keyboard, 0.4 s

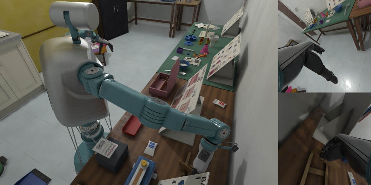R 234 722 297, -2 100 -3, -68 -4 -73, 0, tips 15 41 124, 21 55 125, 4 55 125. L -306 633 1297, 0 100 0, -87 0 -50, 96, tips 15 12 123, 21 -106 124, 4 -106 125. Base. Camera 772, -2 65 76, 100 2 0

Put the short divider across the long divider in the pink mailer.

R> a4 r27 w5 i1 e1 l1
